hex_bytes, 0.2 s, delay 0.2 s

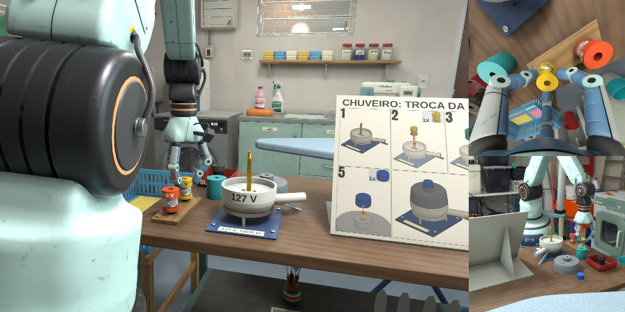R -112 216 723, 0 100 0, -97 0 -24, 35, tips 0 -25 146, 23 13 146, -22 12 146. Base. Camera 1079, 0 21 98, 100 -2 0

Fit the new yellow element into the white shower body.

8077FD76B800800800E448008F97846CC75C74591F756739800800800
